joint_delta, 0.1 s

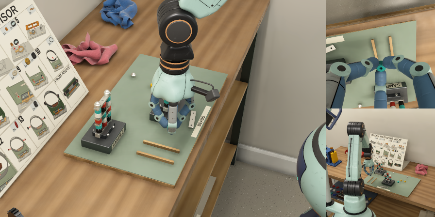R joints -22 15 121 -4 37 -25, 363 150 104, -1 0 -100, 65 76 0, 9, tips 0 -12 146, 11 6 146, -12 7 146. Torso joints 289. Base. Camera 112 955 815, 25 -74 -62, -94 -35 4

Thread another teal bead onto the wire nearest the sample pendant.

R563474481506543506491t500508496i490495494m510494494 B500500500
